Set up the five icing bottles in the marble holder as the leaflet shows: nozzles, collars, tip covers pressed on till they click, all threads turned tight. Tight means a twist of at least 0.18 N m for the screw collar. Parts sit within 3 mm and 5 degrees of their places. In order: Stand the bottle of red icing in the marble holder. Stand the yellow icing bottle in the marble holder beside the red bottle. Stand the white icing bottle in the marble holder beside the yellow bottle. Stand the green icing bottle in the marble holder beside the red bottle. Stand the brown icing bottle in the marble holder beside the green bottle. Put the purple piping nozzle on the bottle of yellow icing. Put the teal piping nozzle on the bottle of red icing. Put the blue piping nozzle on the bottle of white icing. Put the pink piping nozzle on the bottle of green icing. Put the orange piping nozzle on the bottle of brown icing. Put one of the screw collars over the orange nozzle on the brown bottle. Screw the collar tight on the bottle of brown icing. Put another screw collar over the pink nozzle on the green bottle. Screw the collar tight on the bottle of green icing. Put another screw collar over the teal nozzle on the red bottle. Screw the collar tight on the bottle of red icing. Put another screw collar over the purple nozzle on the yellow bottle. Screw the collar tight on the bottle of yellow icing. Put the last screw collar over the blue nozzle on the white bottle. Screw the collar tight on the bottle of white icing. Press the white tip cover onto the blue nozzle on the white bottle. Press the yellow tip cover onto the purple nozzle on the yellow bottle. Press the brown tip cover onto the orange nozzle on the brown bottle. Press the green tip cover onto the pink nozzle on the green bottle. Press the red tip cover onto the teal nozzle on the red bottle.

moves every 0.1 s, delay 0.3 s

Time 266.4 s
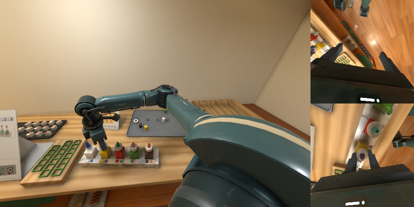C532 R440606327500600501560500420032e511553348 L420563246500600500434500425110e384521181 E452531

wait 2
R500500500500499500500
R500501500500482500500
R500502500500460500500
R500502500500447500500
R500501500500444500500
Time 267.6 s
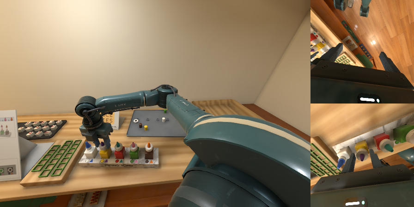C532 R440607327500600500600500497042e511553348 L420563246500600500434500425110e384521181 E452531

R500500500500444501500
R499500500500444501500
R500501500500444500500
R500500500501445500500
R500500500500444500500
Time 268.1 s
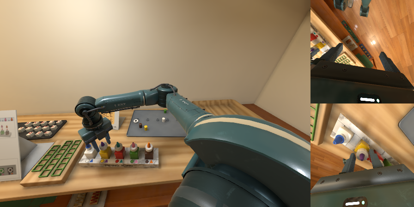C532 R440607327500600500554500584042e511552348 L420563246500600500434500425110e384521182 E452531

R500500500500444500500
R500500500500445500500
R500500500500444500500e499495500
R500500500500444500500
R500500500500444500500
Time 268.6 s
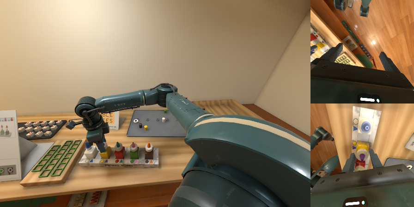C532 R440607327501600501455500589042e511551348 L420563246500600500434500425110e384521181 E452531

R500500500500444500500
R500500500500444500500
R500500500500444500500
R500500500500444500500
R500500500500444500500
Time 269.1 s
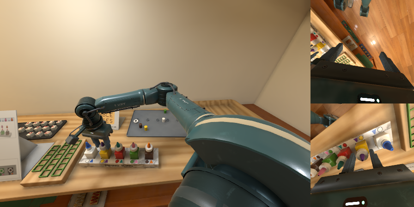C532 R440608327501600501400500508042e511550348 L420563246500600500434500425110e384521181 E452531

R500500500500444500500
R500500500500444500500
R500500500500444500500
R500500500500445500500
R500500500500463500500e499496500
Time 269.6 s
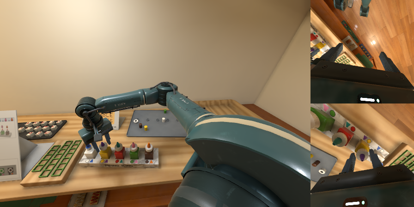C532 R440608327500600501443501418042e511550348 L420563246500600500434500425110e384521181 E452531

R500500500500485500500
hold
R500500500500500500460
R500500500500500500460
R500500500500500500463
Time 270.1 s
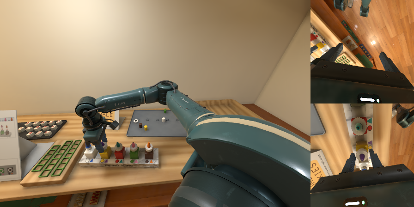C532 R440607326500600500514500401042e511548348 L420563246500600500434500425110e384521181 E452531

hold
hold
hold
R500501500500523500500
R500501500500546500500
R499501500500555500500
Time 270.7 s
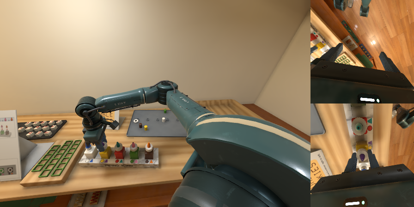C532 R440607326500600500514500401032e511548348 L420563246500600500434500425110e384521181 E452531

R499501500500556500500
R500501500500556500500
R500501500500556500500
R500501500499556500500
R500501500499556500500e500500500
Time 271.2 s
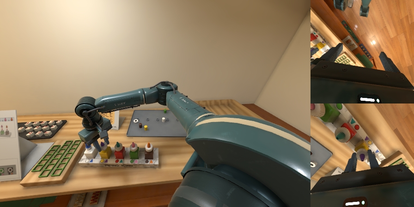C532 R440607326500600501444501417032e511549348 L420563246500600500434500425110e384521182 E452531

R500501500500556500500
R500501500500556500500
R500501500500557500500
R500501500499556500500
R500501500499556500500
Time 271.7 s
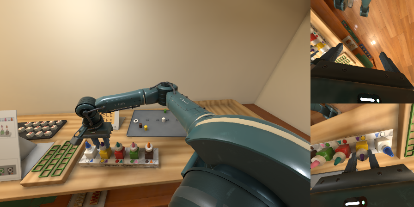C532 R440607327500600501400500506032e511550348 L420563246500600500434500425110e384521182 E452531

R500501500500556500500
R500501500500556500500e500500500
R500501500500556500500
R500501500499556500500
R500501500499556500500
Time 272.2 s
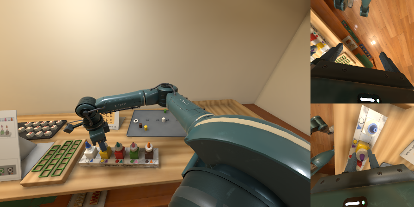C532 R440608327500600501454499589032e511551348 L420563246500600500434500425110e384521182 E452531

R500501500499556500500
R499501500500556500500
R499501500500556500500e500500500
R500501500500556500500
R500501500500556501500
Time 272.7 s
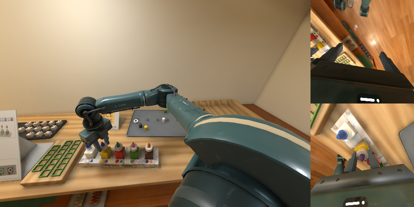C532 R440608327500600501553499585032e511552348 L420563246500600500434500425110e384521182 E452531

R500501500500556501500
R499501500499556500500
R499501500499557500500
R499501500500557500500
R500501500500552500500
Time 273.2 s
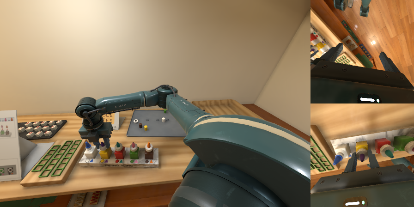C532 R440608327500600501600500498032e511553348 L420563246500600500434500425110e384521182 E452531

R500501500500533501500
hold
R499501500500502500500
hold
hold
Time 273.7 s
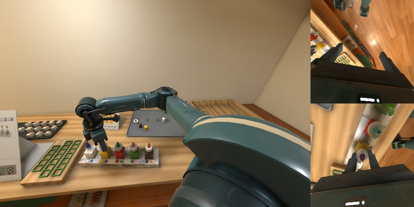C532 R440608326500600500560500420032e511555348 L420563246500600500434500425110e384521181 E452531

R500501500500499501510
hold
R499501500500500500500
hold
R500499500500496500500e501495501
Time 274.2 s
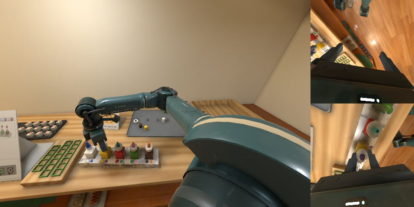C532 R440608326500600500559500419034e511555348 L420563246500600500434500425110e384521182 E452531

R500499500500477500500
R500500500500456500500
R500500500500446500500
R500500501501444501500
R500500500501444501500
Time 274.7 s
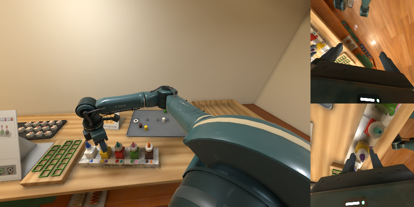C532 R440608326500600500569500428042e511554348 L420563246500600500434500425110e384521181 E452531

R500500500500445500500
R500500500500445500500
R500500500500444500500
R500500500500444500500
R500500500500444500500
